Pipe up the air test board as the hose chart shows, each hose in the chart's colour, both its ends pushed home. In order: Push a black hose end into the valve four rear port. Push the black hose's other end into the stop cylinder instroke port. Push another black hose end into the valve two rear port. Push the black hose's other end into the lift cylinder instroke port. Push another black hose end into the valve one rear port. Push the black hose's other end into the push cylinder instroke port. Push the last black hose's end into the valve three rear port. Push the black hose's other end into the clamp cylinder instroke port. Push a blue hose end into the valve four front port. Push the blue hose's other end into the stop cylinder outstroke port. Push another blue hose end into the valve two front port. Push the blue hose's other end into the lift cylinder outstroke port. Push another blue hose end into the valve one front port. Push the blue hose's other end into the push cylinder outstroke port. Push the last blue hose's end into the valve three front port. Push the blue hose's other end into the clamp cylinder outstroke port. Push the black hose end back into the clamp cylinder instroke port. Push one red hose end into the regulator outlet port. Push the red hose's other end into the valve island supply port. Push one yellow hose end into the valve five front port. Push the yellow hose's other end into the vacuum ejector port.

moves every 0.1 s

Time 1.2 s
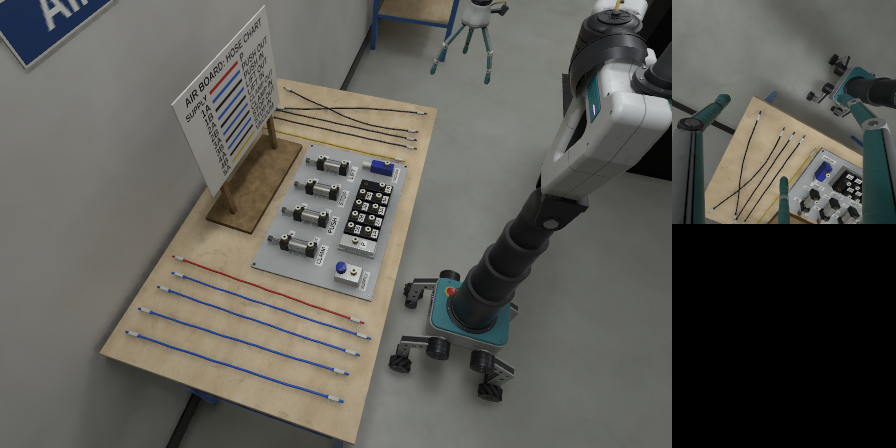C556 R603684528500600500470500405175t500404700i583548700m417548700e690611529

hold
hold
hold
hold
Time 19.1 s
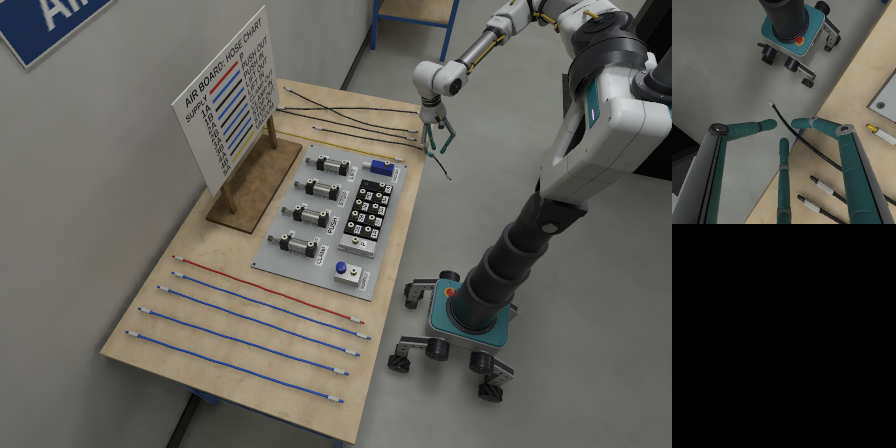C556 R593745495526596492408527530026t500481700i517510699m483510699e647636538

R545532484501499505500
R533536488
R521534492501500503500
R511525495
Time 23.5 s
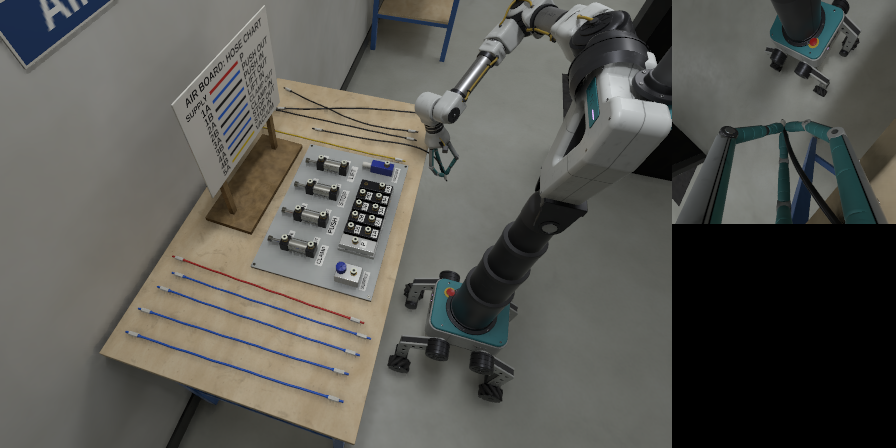C556 R602766491533594488411535528004t500493699i508504700m492504700e643646535

R495451501502493512500i489494496
R493437501501491513500
R490427502499488512500
R487422503495484509500
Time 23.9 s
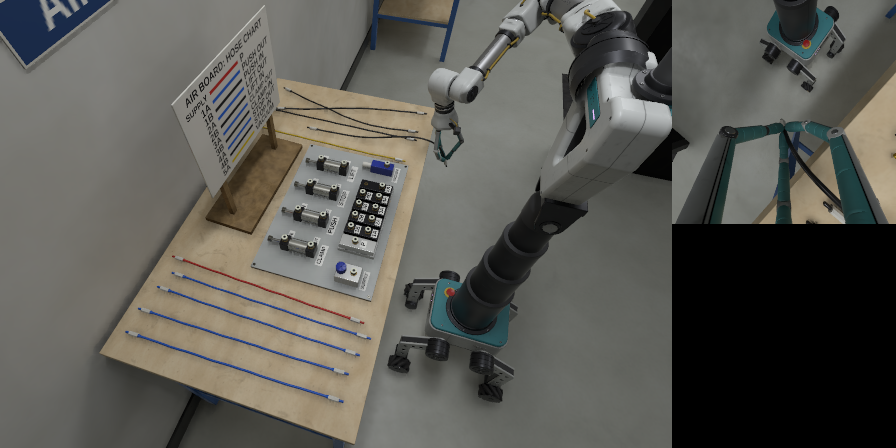C556 R598745493520598492404522517004t500493699i508504700m492504700e653634538

R484420504492478506500
R482420505490474503500
R481420505490471502500
R480420505491469502500
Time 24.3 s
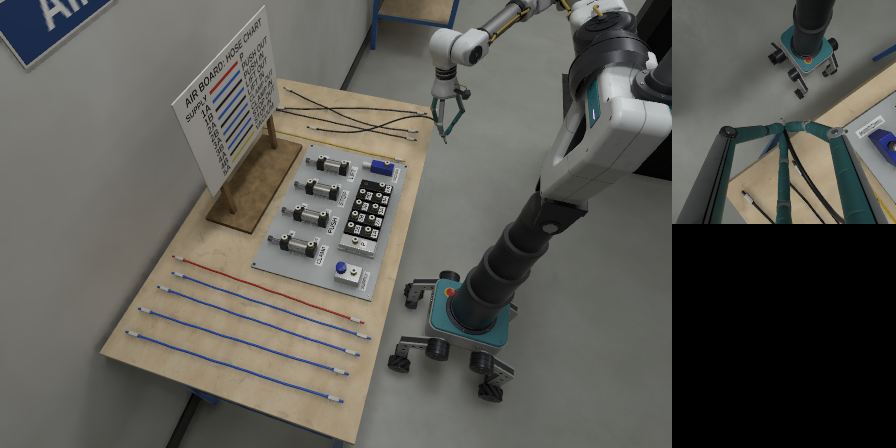C556 R592718495519597487402517485004t500493699i508504700m492504700e659624538

R480419505492468504500
R481419504494467506500
R483419504495465507500
R485419503496463509500
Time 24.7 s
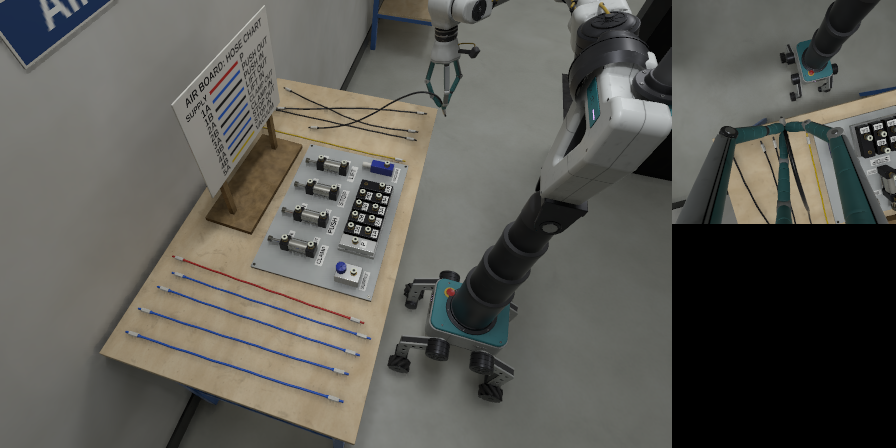C556 R585691497516598487415507447004t500493699i508504700m492505700e659619539

R487419502497460509500
R490418501499457510500
R492418500501454511500
R493419499503453511500
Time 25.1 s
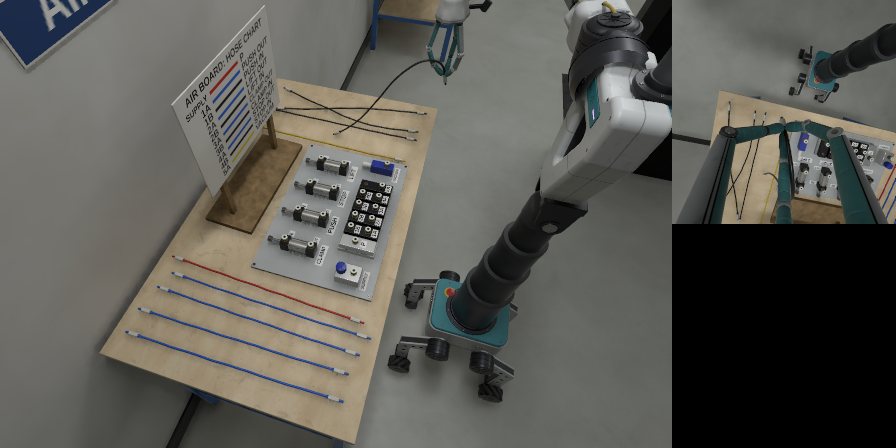C556 R581663498508599493452498412004t500493699i508504700m492505700e655616539

R494427497504456509500e486483500
R495435497504460507500
R495443494503462505500e485478499
R494449487502461504500e485474498
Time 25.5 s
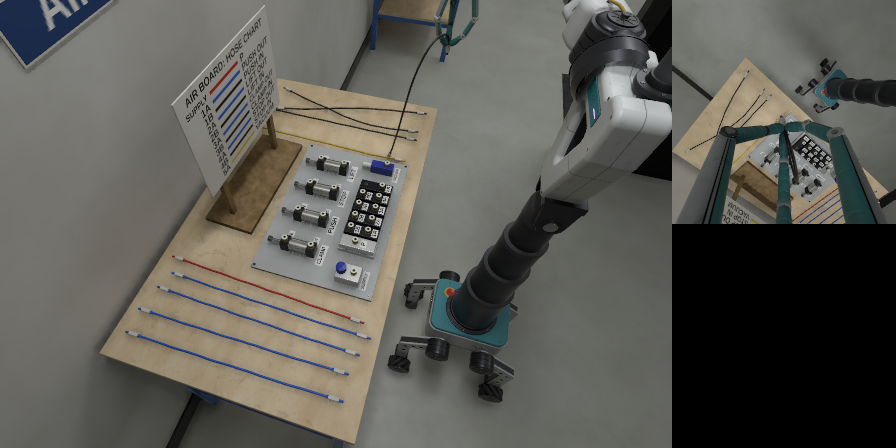C556 R578642498501600499499499400004t500493699i508504700m492505700e648610540

R492455478501459502500e483469497
R490467463501456501500e475471496
R488480449500454500500
R487492438500453500500
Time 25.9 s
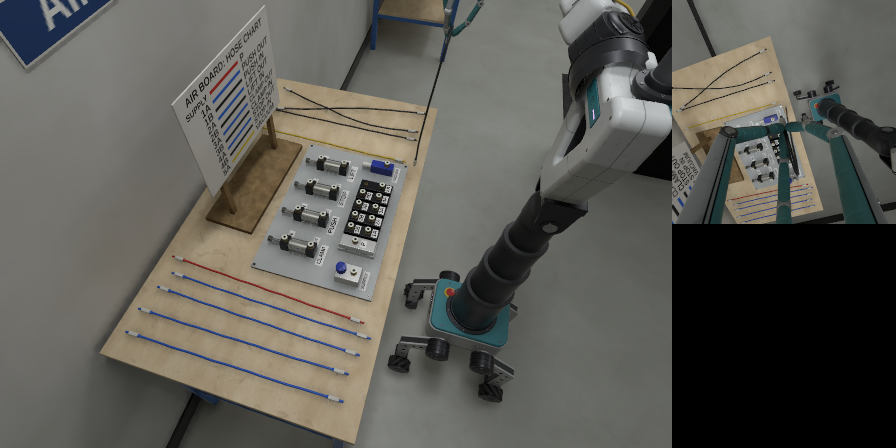C556 R574631485500600501549501413004t500493699i507504700m492505700e638599538

R486500433500455499500e454481490
R484511434499460498500e454482487
R482521438498466497500e454489486
R479536444498474496500e451502485
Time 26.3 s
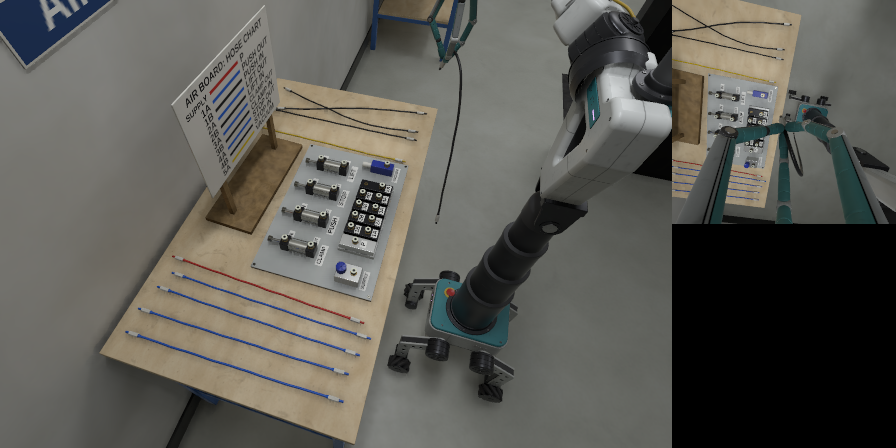C556 R568636464502600501583498444004t500493699i507504700m492505700e619592533

R477548449498480495500e450513485
R475557452498486496500
R475561454499489498500
R474562457499491501500
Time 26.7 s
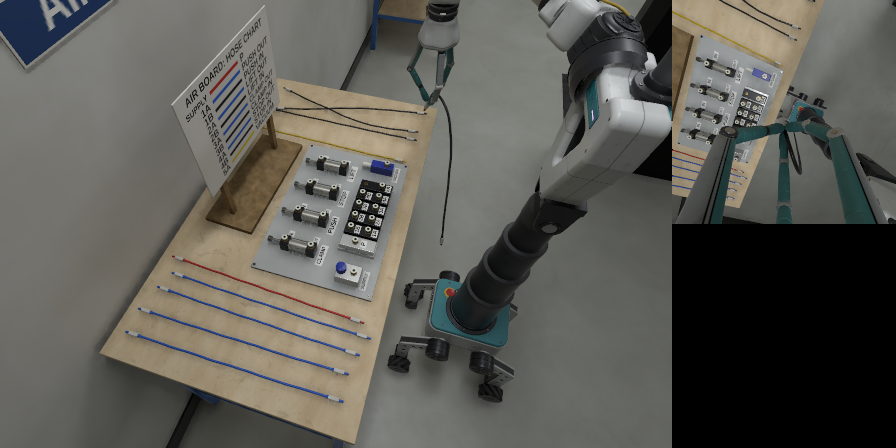C556 R560655448508600501591493459004t500493699i507504700m492505700e600597526

R473562461499491503500
R469560469499493505500e471536486
R466559478500495507500e478535488
R462557487500498506500
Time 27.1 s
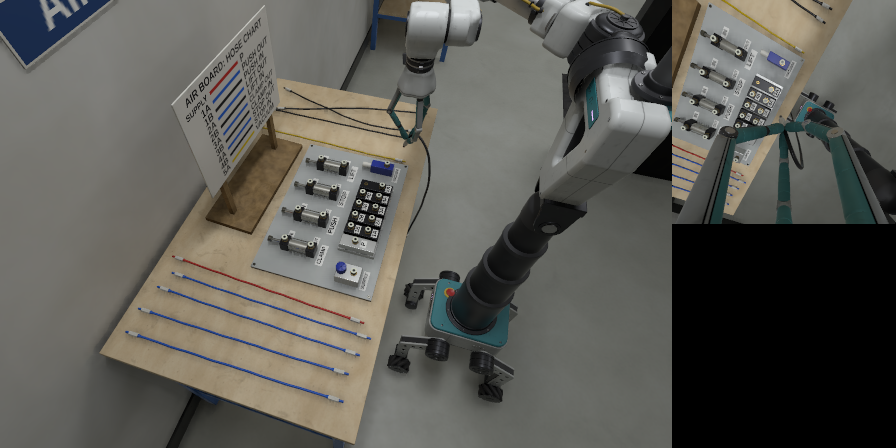C556 R548676438503600501594497467004t500493699i507504700m492505700e587608519

R460554493500499505500
R462547497
R468539499
R477527500
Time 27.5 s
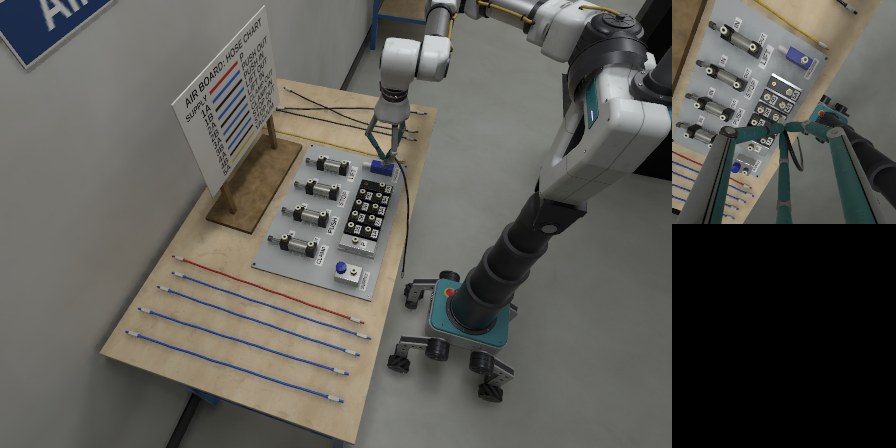C556 R536692437501600501595499468004t500493699i507504700m492505700e581619515

R487516500
R494507500
hold
R500500499
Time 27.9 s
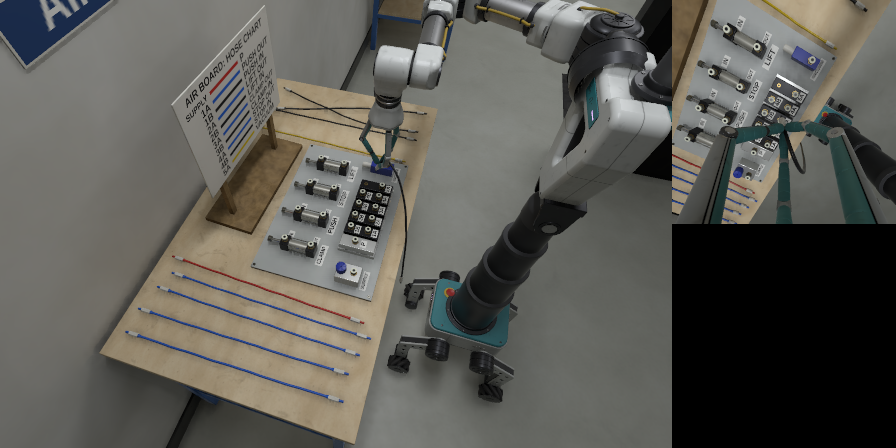C556 R533695437500600501595500468004t500493699i507504700m492505700e581622514

hold
hold
hold
hold
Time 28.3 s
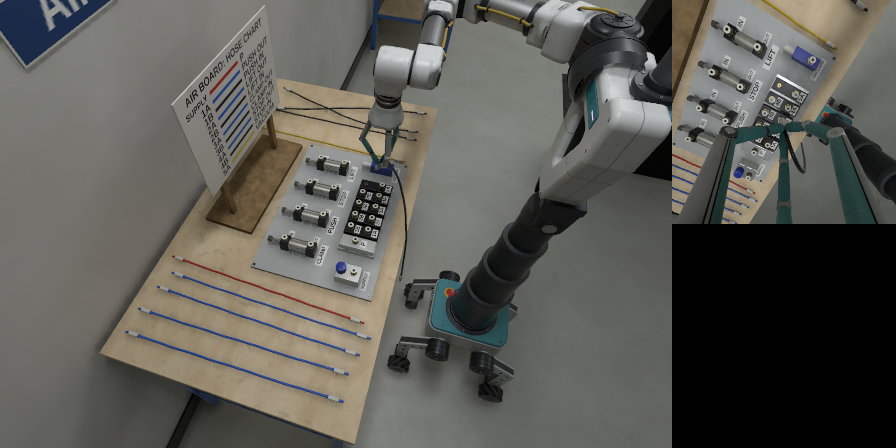C556 R533695437500600501595500468004t500493699i507504700m492505700e581622515

R500499498
hold
hold
hold
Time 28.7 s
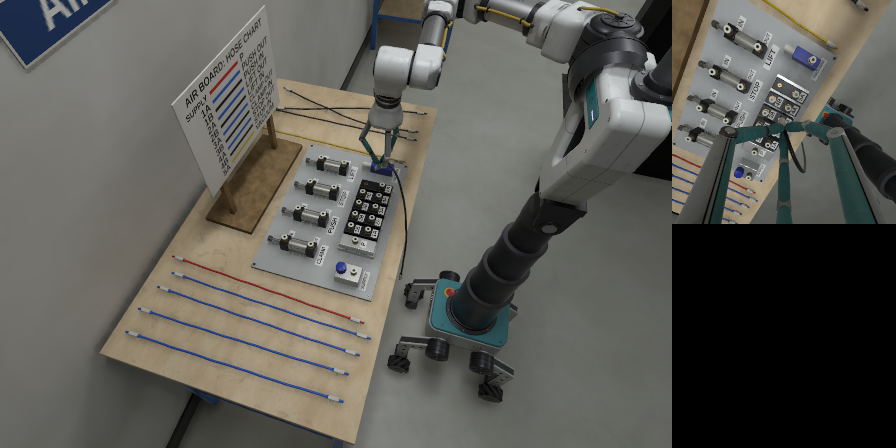C556 R533695437500600501595500468004t500493699i507504700m492505700e580622514

hold
R496510500
R492522501
R487537502
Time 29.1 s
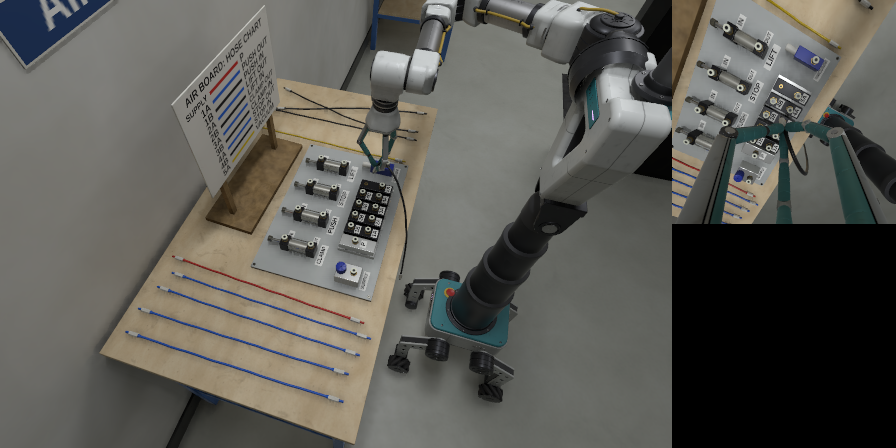C556 R531700437500600501595500468004t500493699i507504700m492505700e580624514

R484543503
R486542503e500520497
R489535502e501516498
R494523501e502510500
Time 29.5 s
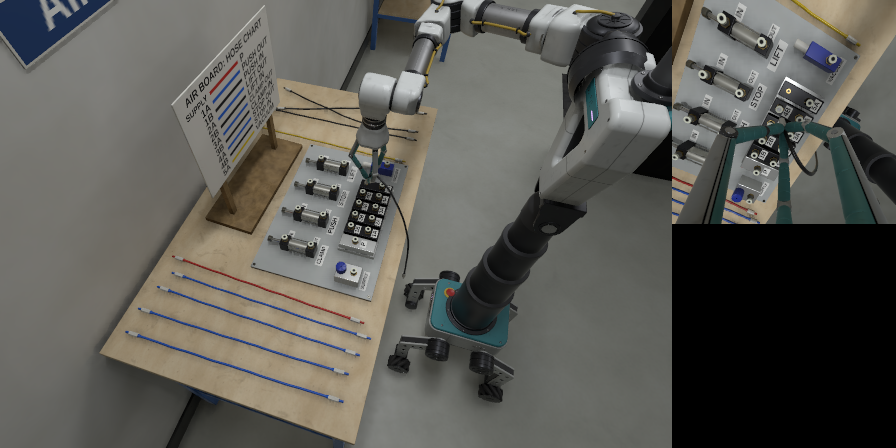C556 R526714439500600501595500468004t500493699i507504700m492505700e579630512

R497513500
R499506499
hold
hold
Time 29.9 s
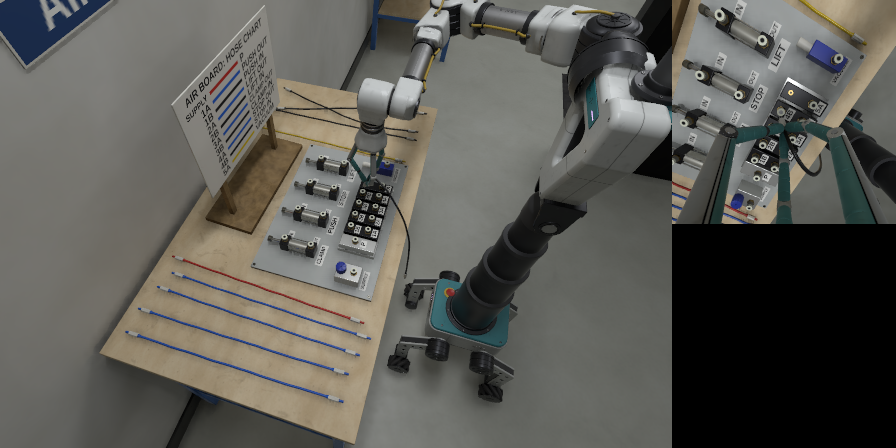C556 R526717439500600501595500468004t500493699i507504700m492505700e579632512

hold
hold
hold
hold
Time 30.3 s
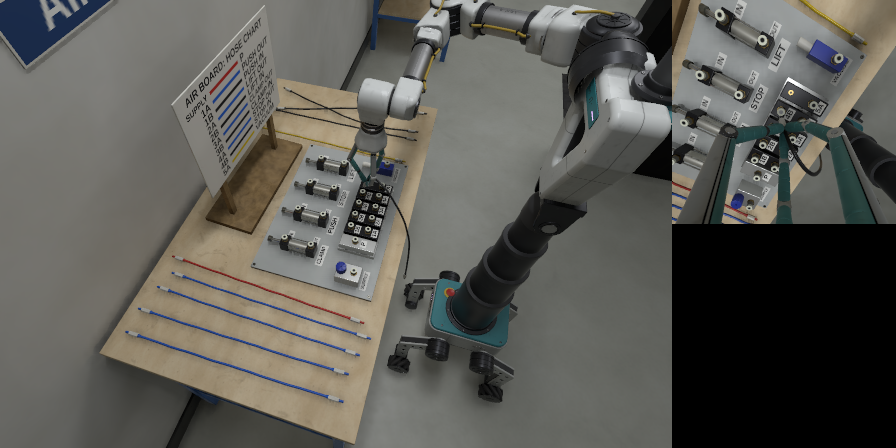C556 R526717439500600501595500468004t500493699i507504700m492505700e579632512

hold
hold
R500504502
R499509505
R499512504
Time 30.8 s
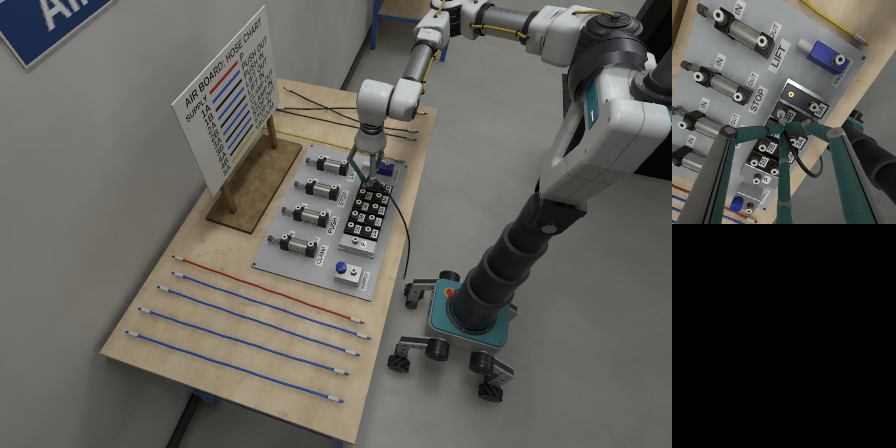C556 R525719440500600501595500468004t500493699i507504700m492505700e580633512

R500511501
R500508498
R500506497
R501505497
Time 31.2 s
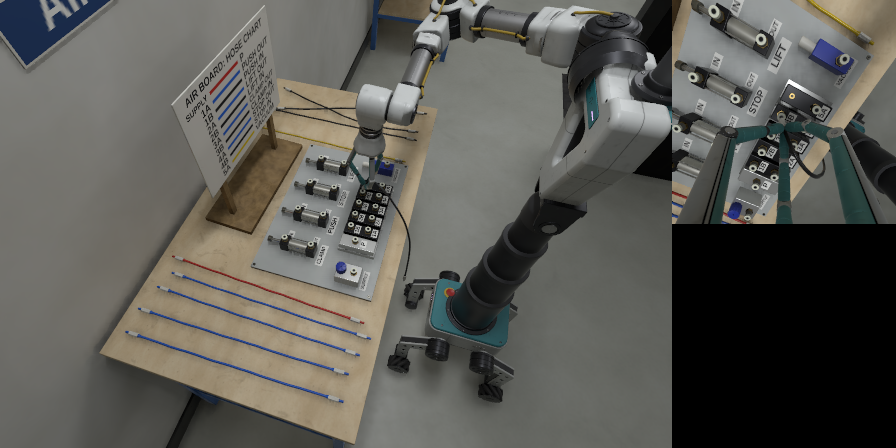C556 R525722440500600501595500468004t500493699i507504700m492505700e580635512

R501505497
R501504497
R501503498
R499502501
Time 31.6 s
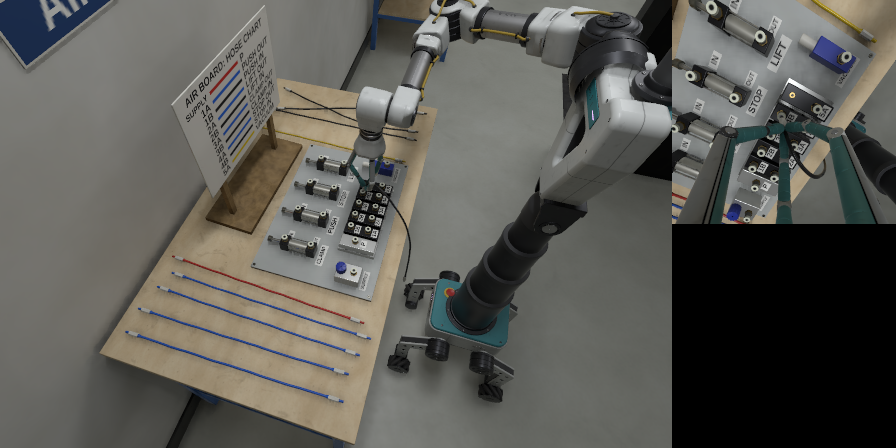C556 R525723439500600501595501468004t500494699i507505700m492505700e580636511

R496502504
R494502506
R493502506
R495504505
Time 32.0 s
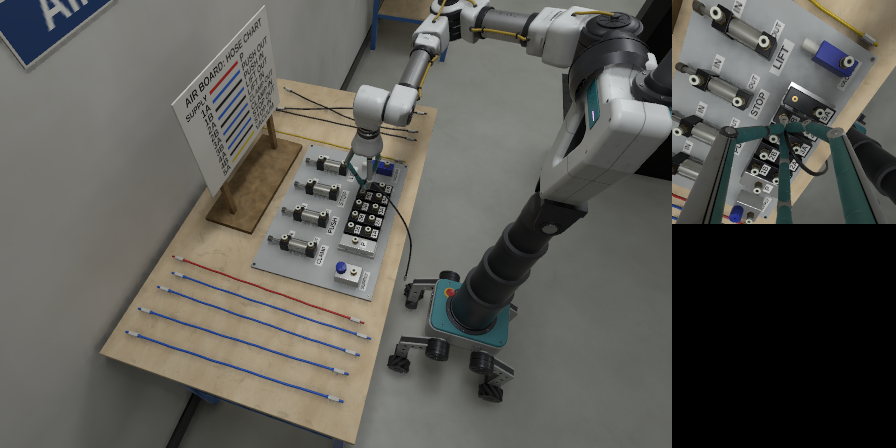C556 R524723441500600501595500468003t500494699i507505700m492505700e580635511

R497505503
R500505501
hold
hold
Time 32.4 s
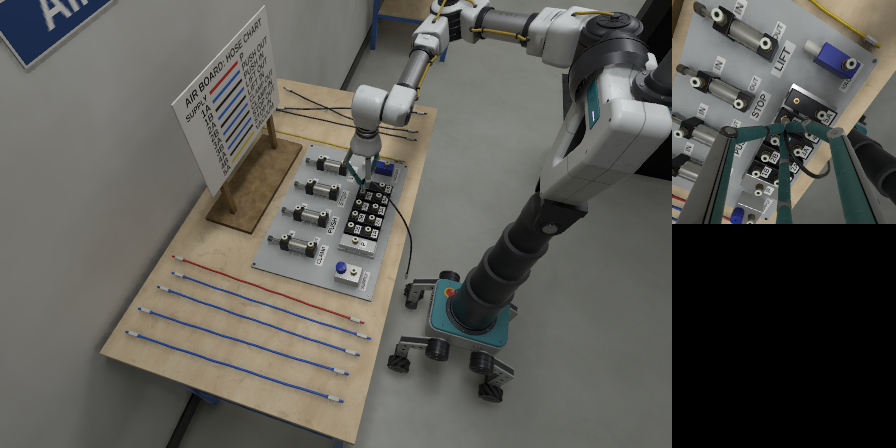C556 R523723442500600500595500468003t500494699i507505700m492505700e580636511

hold
R501506500
R501509501
R501512501
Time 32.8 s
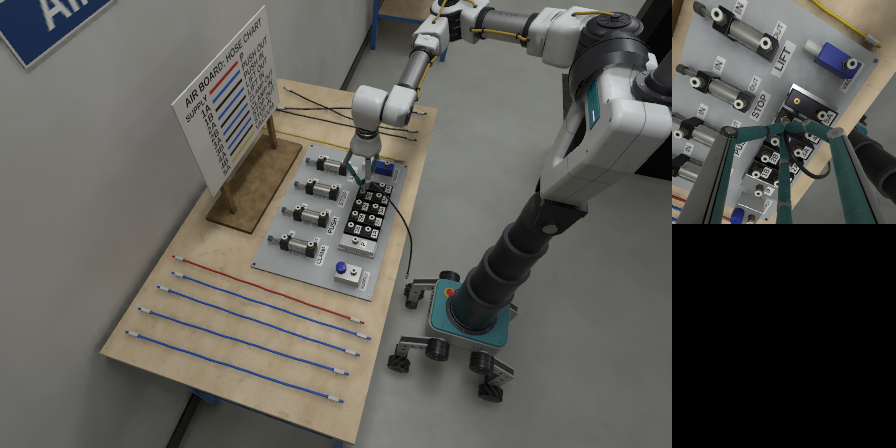C556 R523724442499600500595501468003t500494699i507505700m492505700e580636511

R501514501
R501516501
R501516501
R501514500500501500500
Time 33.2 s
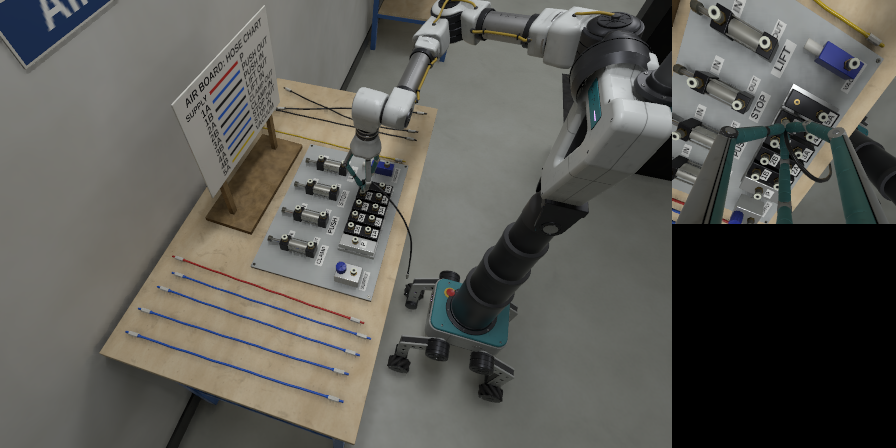C556 R523725442499600500595501468003t500495698i507505699m492506700e580637511

hold
hold
hold
R501509500t500504499i491494497m509493497
R501505500t500497500i498498499m503497498
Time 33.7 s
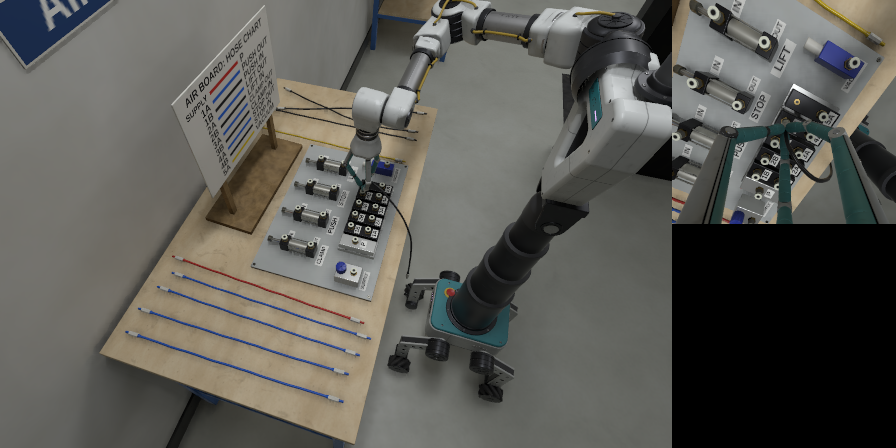C556 R523725442499600500594501467003t500495698i507505699m492506699e580637511

R501502500t500490501i505502500m496501500
R501500500t500489502i508504501m493503501
R501498500t500492501i508504501m493503501
R501493499m496502500
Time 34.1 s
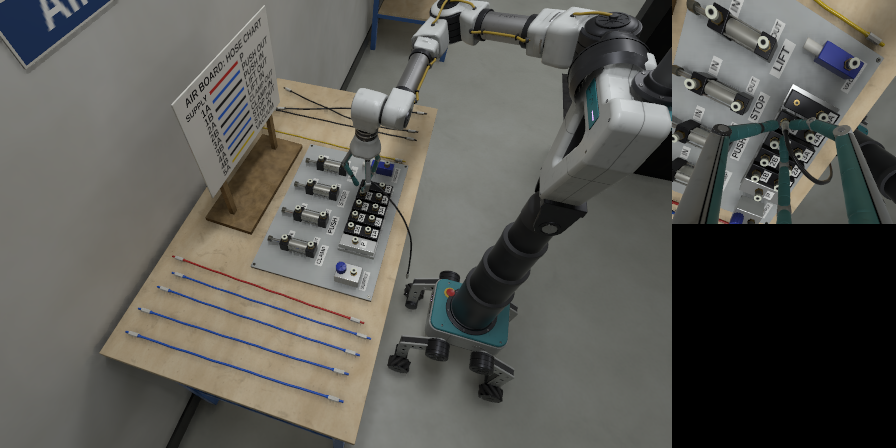C556 R523726442500600500594500467021t500483700i515508699m486509700e580637511

R501483499i501500500m499500500
R501472499i499500500
R501457499
R501444498e499469506
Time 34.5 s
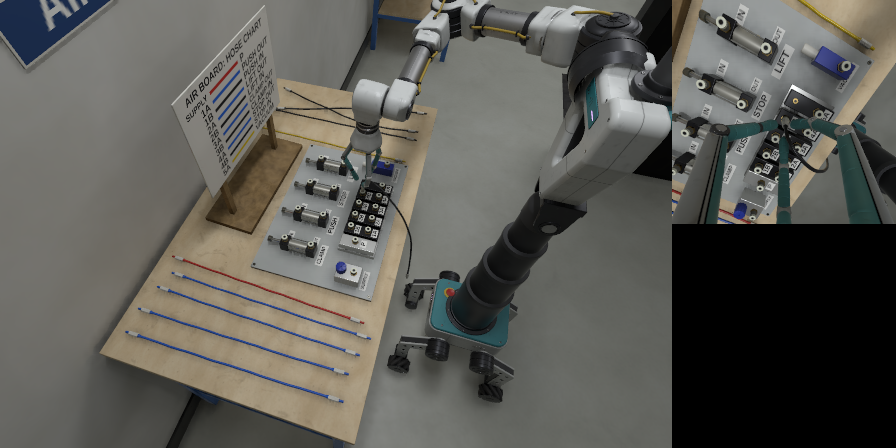C556 R523718442499600500594501467022t500482699i515509699m485509700e580633513

R501432498
R501425498t500497500i503501500m498502500
R503422498t500494500i506503500m495503500
R505424497500502499500i505503500
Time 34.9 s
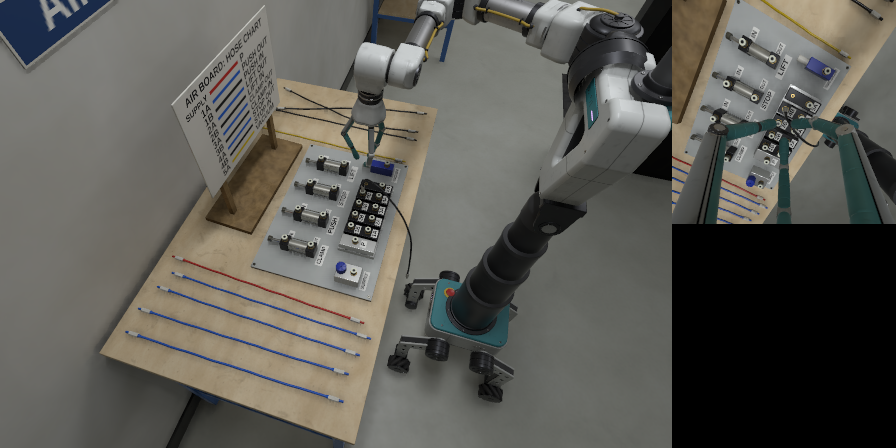C556 R523694442499600500594501467029t500479699i518510699m482510700e580621514

R513436494500509499500
R522452490500517499500e505472504
R536474484500528499500e506481504
R546493480500536499500e507489505
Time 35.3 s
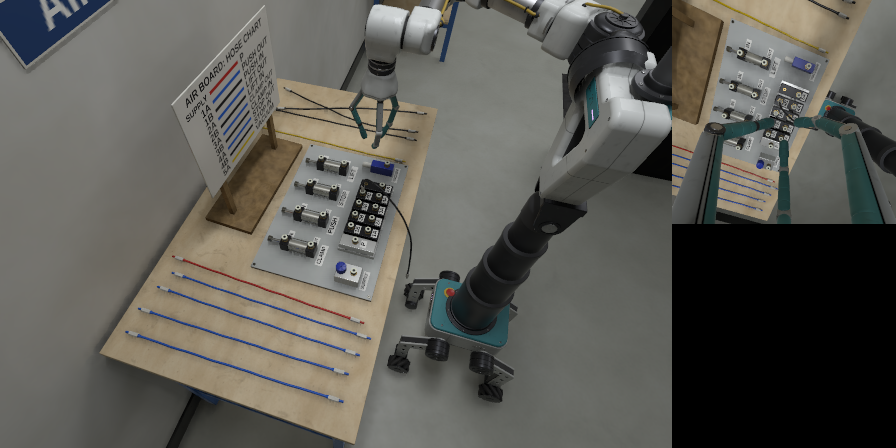C556 R529676440499600500587501451034t500476699i521512699m480512700e581610515

R555509477501543498500
R558518476502547496500t500502500i498499500m502499500
R557527479504549493500t500506498i492495498m508495497
R555537485505550489500t500502500i499499500m501499500
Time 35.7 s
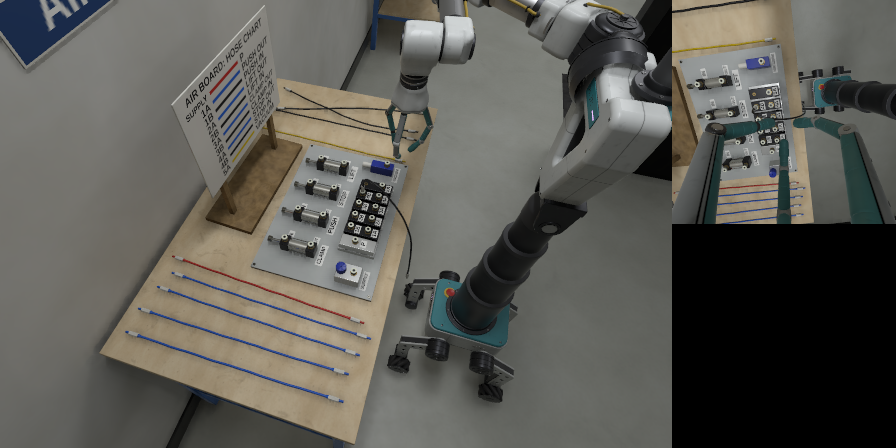C556 R548681432503600502551500414028t500479699i518510699m483510699e581611515

R552548493507551485500i501500501
R550557500509551484500t500498501
R548563505511550485500e506535504
R547567507513549487500e510536507
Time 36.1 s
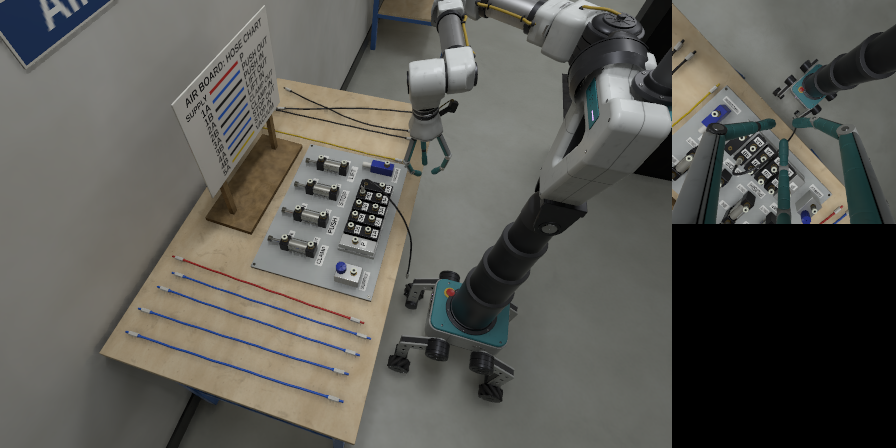C556 R567699432522597504494505400030t500479699i519510700m481510700e580620515

R545568508514548490500
R542569506515547493500t500502500i498499500m502499500
R534569504514545499500t500506499i492496498m508496498
R526570500514542506500t500501500i499500500m501499500
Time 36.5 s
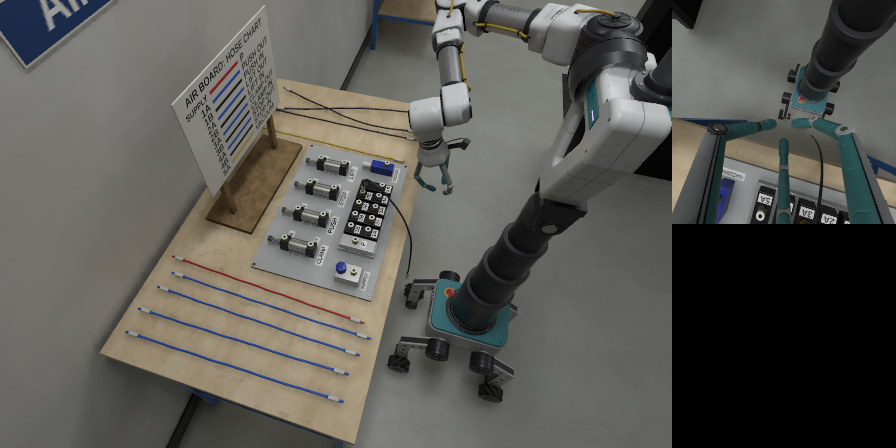C556 R581723434534594504444524421023t500482699i516509699m484509699e584634516

R517570497513539512500i501501500
R511570494512537518500m497502501
R507570493509536523500
R506568492507535526500
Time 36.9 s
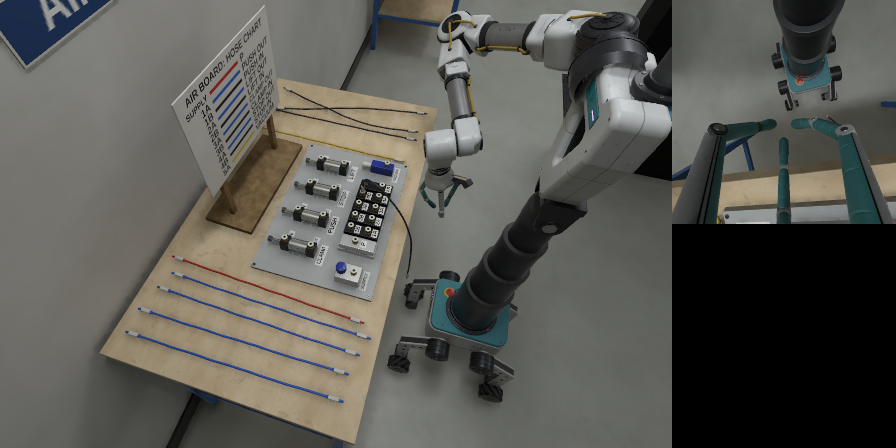C556 R585748434520598506412521458026t500480699i517510699m483510700e591653514

R506561493504531527500e541554496
R506551494502527526500e541547495
R504535495500519521500e534533497
R503521496499512515500
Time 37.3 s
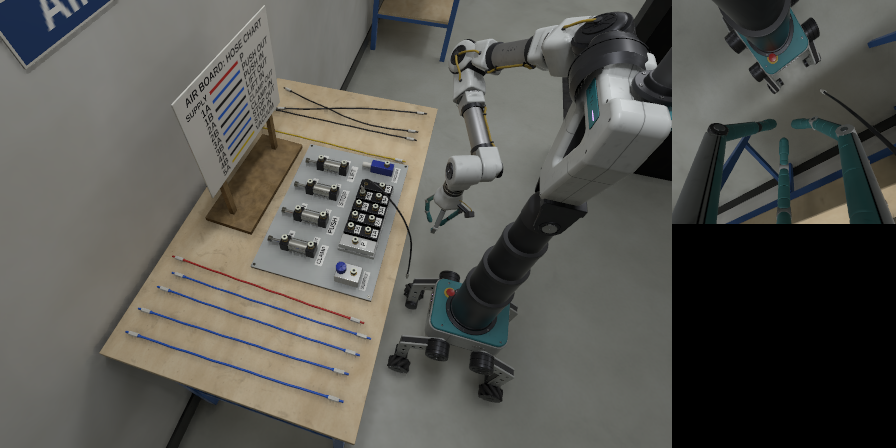C556 R585767432494600508401495490026t500480699i517510699m483510700e604670512

R501510498
R500504499500502504500
hold
hold
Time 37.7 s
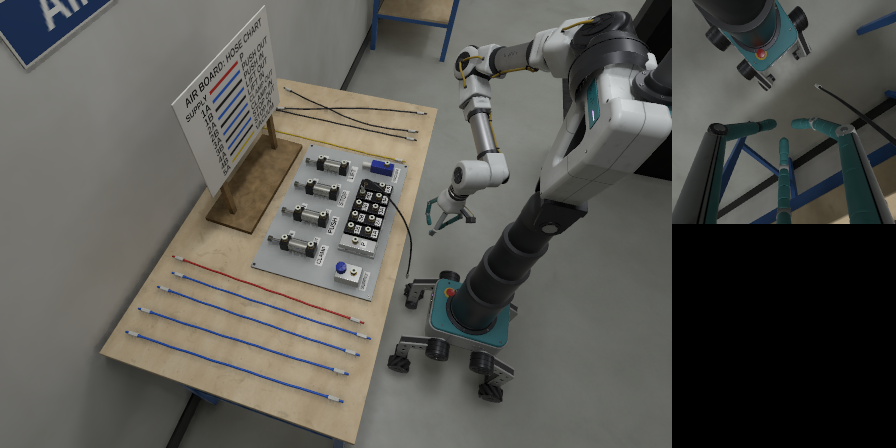C556 R585769432487599508401488495026t500480699i517510699m483510700e607672512

hold
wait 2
R497506492500501501500
R492514484
R486525474499502502500
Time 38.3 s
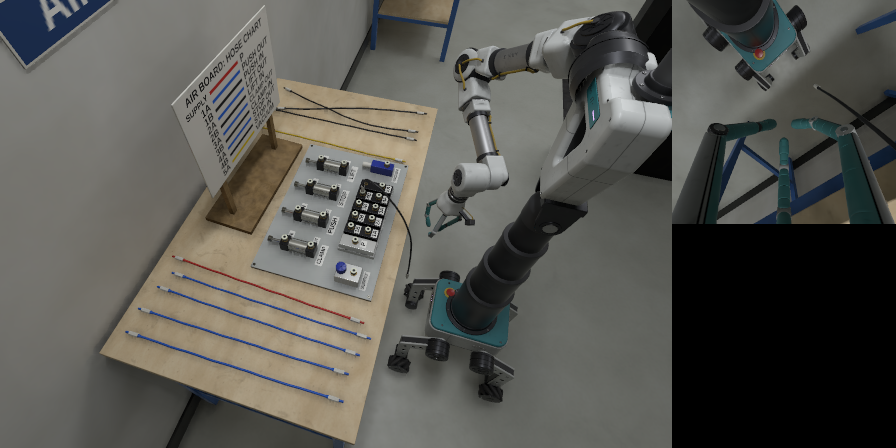C556 R584771430487599508401487495026t500480699i517510699m483510700e606674510

R481533467499503502500e487522470
R479539461498504503500e487526463
R478542459498504503500e487526459
R479543461498504503500e491526460
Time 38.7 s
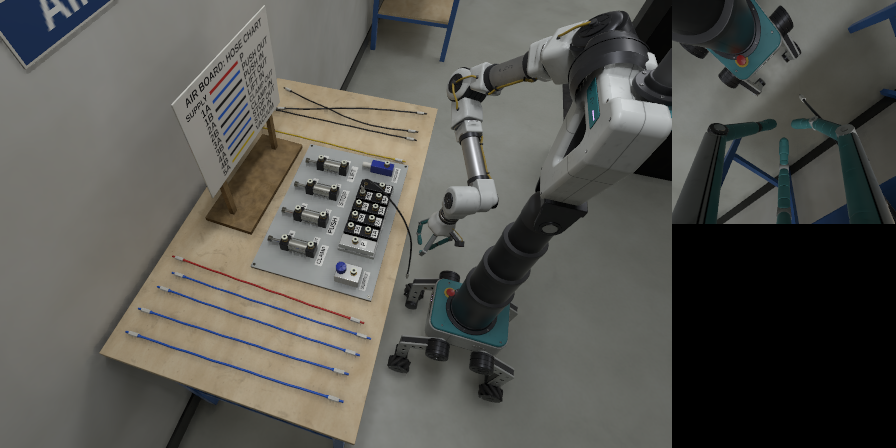C556 R577784418485599507401485499026t500480699i517510699m483510700e601683497

R480542465498503503500e494523462
R485538474499503503500e498519469
R490532483
R494522491
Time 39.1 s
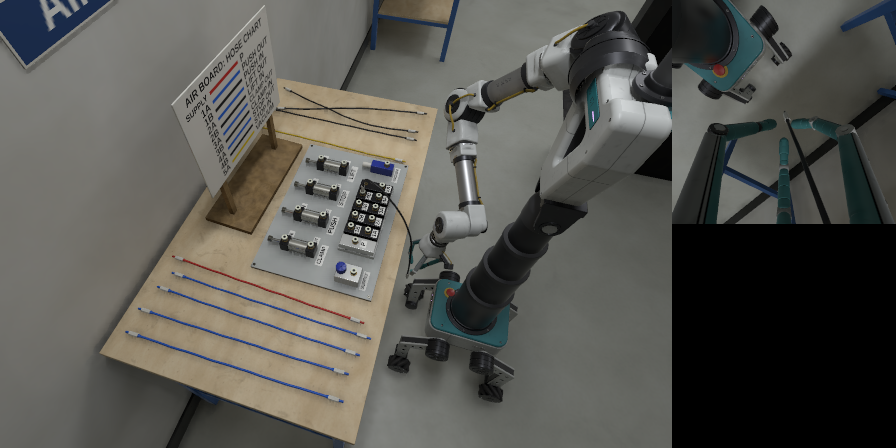C556 R571798408482598507402482503026t500480699i517510699m483510700e599690485

R498513496
R499506498
hold
hold
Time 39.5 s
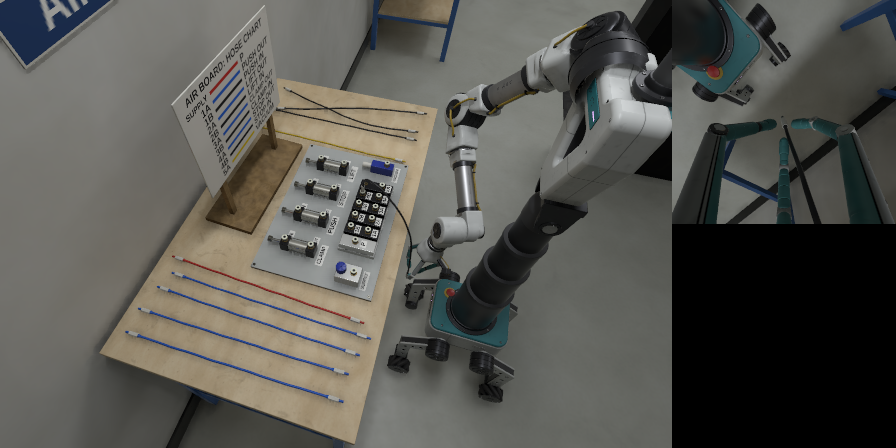C556 R570801407482598506402481503026t500480699i517510699m483510700e600691483

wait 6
R500499500
hold
hold
hold
R498504500
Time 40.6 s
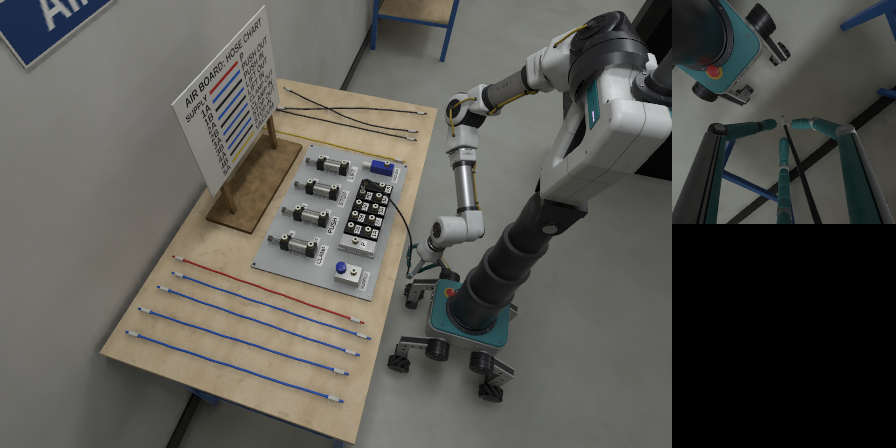C556 R570801408482598506402481503026t500480699i517510699m483510700e600691483

R496509502
R493513503
R493514503499500500500t500502500i498499500m502499500
R494511502t500504500i496498500m504498500
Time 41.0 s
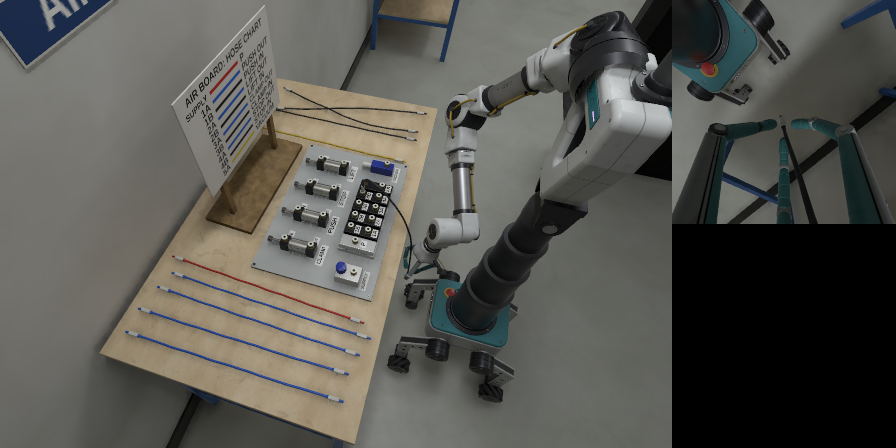C556 R567806409482598506402481504023t500482699i516509699m484509700e600692482

R496507501t500501500i499499500m502499500
R498503499t500504499i495497498m506497498
Rt500502500i499499500m501499500
Rt500503499i496498499m504498499
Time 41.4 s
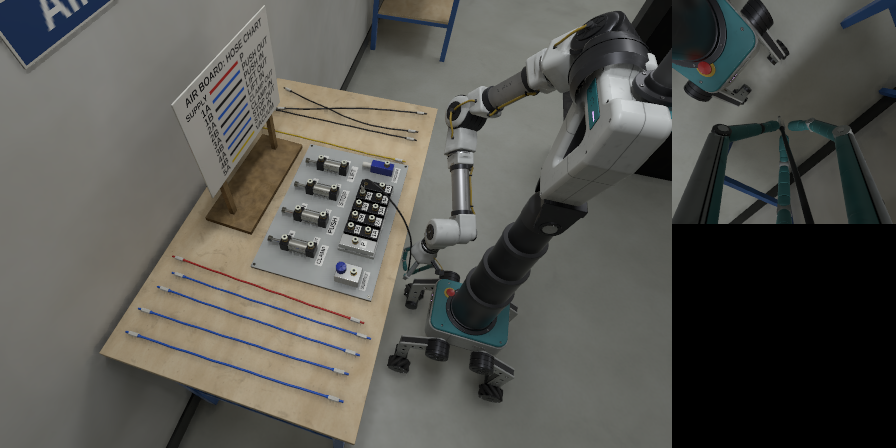C556 R566807409482598505402481504013t500486699i511506698m490506699e600692482

Rt500500501i501500501m500500501
Rt500503501i498498501m503498501
Ri498499501
Rt500505500i496498500m504497500
Rt500506500i495498500m505497500
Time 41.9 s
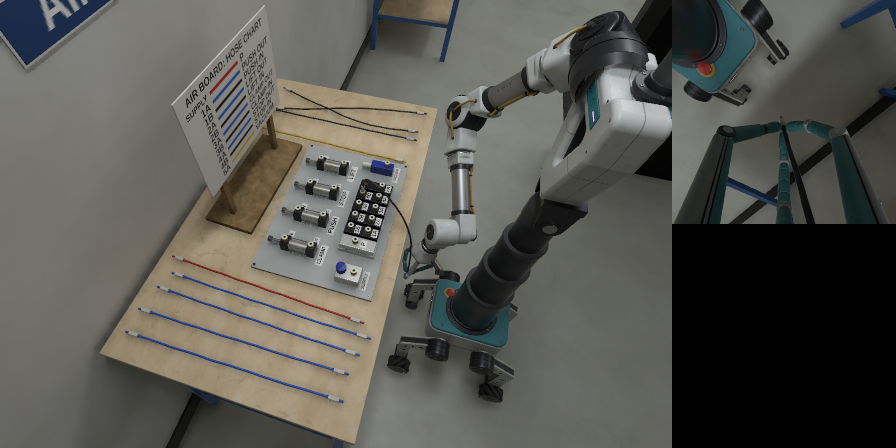C556 R566807409482598505402481504006t500490700i509505699m492504700e600692482

Rt500506500i496498500m505497500
Rt500502499i498499499m503498499
Rt500507497i492495497m508495496
hold
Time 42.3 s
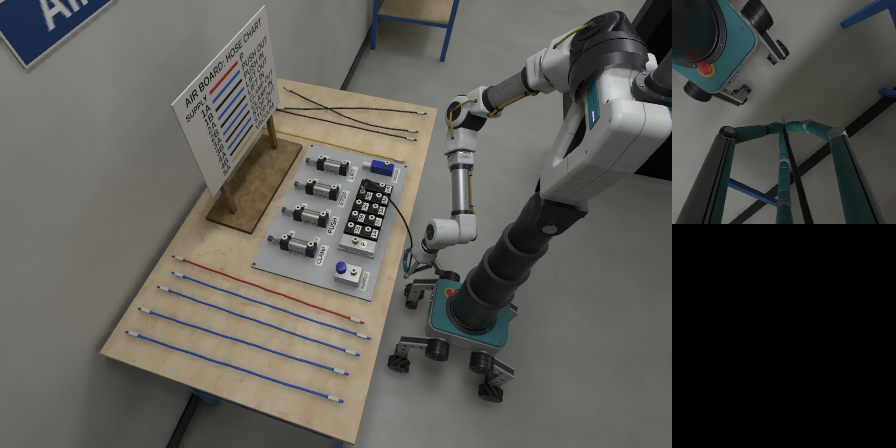C556 R566807409482598505402481504004t500492700i508505700m493504700e600692482

Rm508495497
hold
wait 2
R504487499500498500500t500509497i490494496m511494496e496494507
R508473499500497499500i489494496e494489513
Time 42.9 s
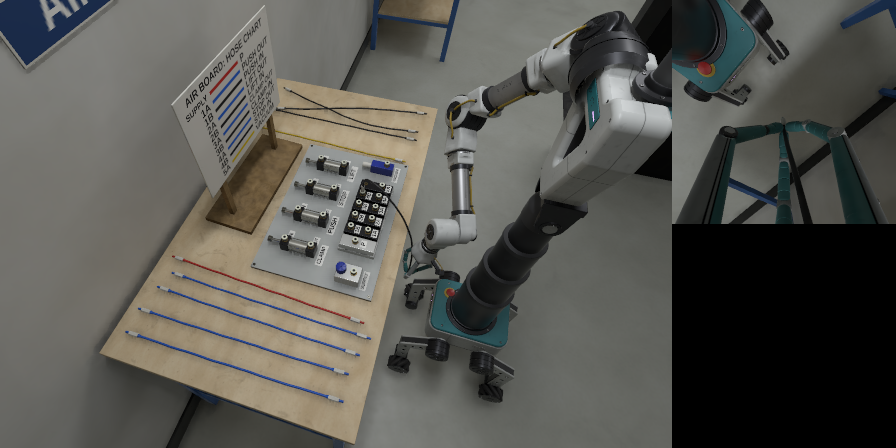C556 R567806409482598505402481503004t500492700i508504700m493504700e600692482

R514454499501496499500e493484520
R517441499501495498500t500509497e493481524
R520431499501494497500m511493495e492478525
R520426503501493496500e490475526
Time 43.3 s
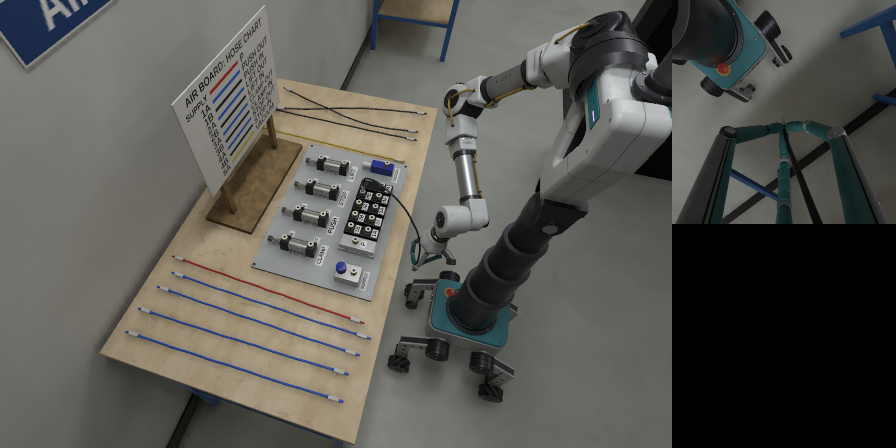C556 R572789409483598504401483498004t500492700i508505700m494504700e598686489

R520425510501492494500e489470529
R518426519502491491500e488465532
R514428530502490484500e486455536
R511431539503490478500e484445538
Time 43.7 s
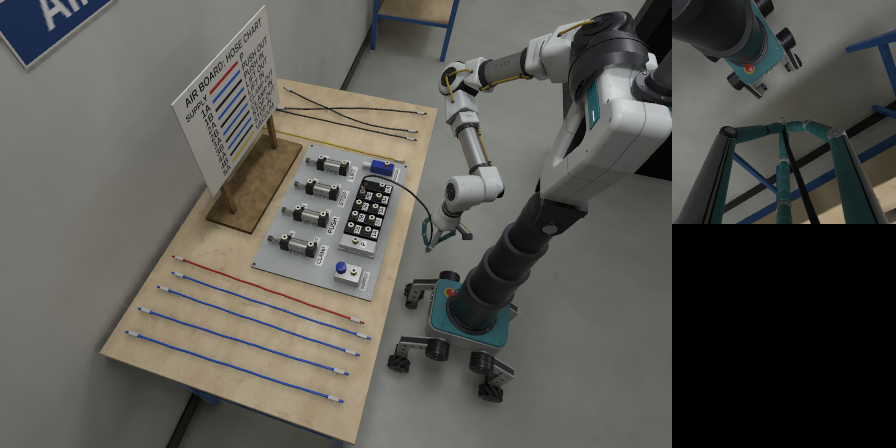C556 R579764414492600504401493487004t500492700i508505700m494504700e594675500

R506432544502490474500
R504432545500489472500
R498430542497489475500
R492428538494488480500
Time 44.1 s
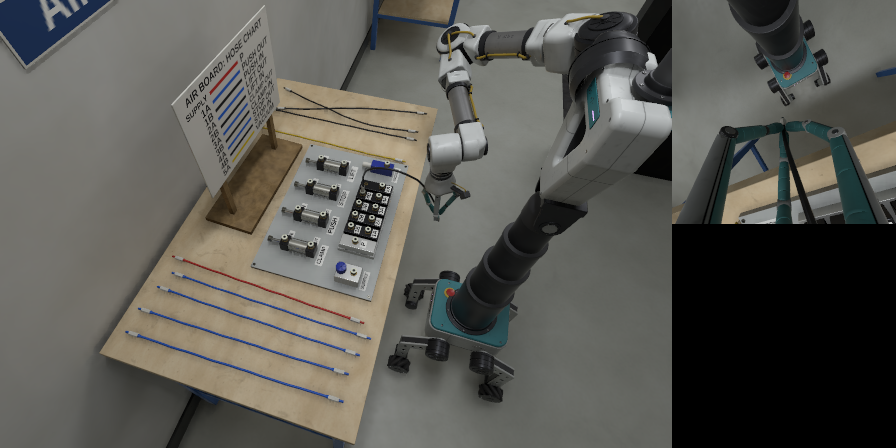C556 R582744428517598505404518476004t500492700i508504700m494504700e591654513

R484426532493488486500
R478425528493487492500
R473425525493486497500
R469427524493485501500e510451518
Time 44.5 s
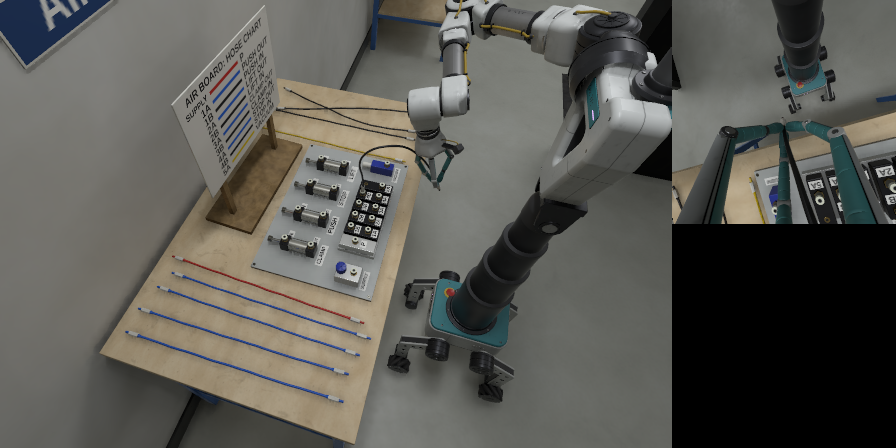C556 R576716441530595501413528459004t500492700i508504700m494504700e593636522

R465431525493483507500e514454516
R460435525494481512500
R455441525496478516500
R450446525497476518500
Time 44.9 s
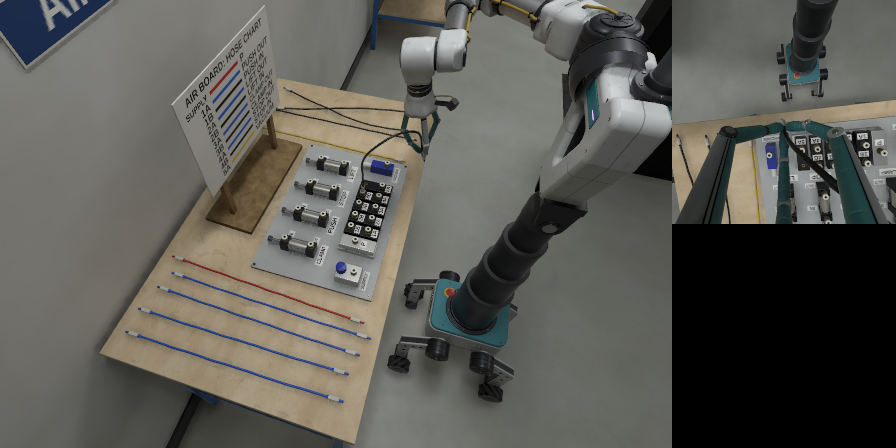C556 R562694450519598499422514439004t500492700i508504700m494504700e598622527

R448454524498473517500
R447460522499470514500
R449471517499465509500
R451480512500460505500
